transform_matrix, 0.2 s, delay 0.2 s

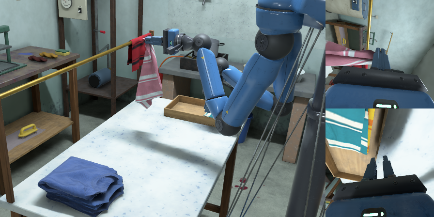R 371 -207 94, 18 -5 -98, -40 91 -12, 22. L 583 25 437, 100 0 -7, 7 0 100, 2. Base. Camera -26 1345 759, 34 -85 -39, -92 -39 5
right matrix: -0.897 -0.404 0.179 0.371 -0.417 0.908 -0.046 -0.207 -0.143 -0.116 -0.983 0.094; gripper: 0.022
left matrix: -0.003 0.068 0.998 0.583 1.000 0.001 0.003 0.025 -0.001 0.998 -0.068 0.437; gripper: 0.002
base: 0.000 0.000 0.000

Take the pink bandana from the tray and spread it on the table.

right matrix: -0.897 -0.404 0.179 0.371 -0.418 0.907 -0.047 -0.206 -0.143 -0.116 -0.983 0.094
left matrix: -0.003 0.068 0.998 0.584 1.000 0.002 0.003 0.027 -0.002 0.998 -0.068 0.437; gripper: 0.000
